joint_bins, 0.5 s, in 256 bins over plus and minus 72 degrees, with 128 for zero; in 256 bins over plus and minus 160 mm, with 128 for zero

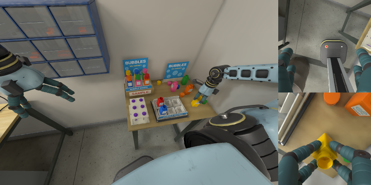R joints 30 117 -65 106 -72 55 -121, 273 -567 73, 0 0 -100, 34 -94 0, 12, tips 19 -13 131, 19 15 130, -19 15 131, -19 -14 130. L joints 119 44 -94 105 -66 100 -27, 422 153 316, 0 0 -100, 0 -100 0, 112, tips 19 66 131, 19 -66 131, -19 -66 131, -19 66 131. Torso joints 660. Base. Camera 122 -37 577, 58 -30 -76, -46 -89 0

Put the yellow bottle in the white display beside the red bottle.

130 135 143 141 130 140 138 0 128 128 128 128 128 128 128 128 128 128 128 128 128 128 128 128 128 128 128 255 128 128 128 128 128 128 128 128 128 128 128 128 128 128 128 128
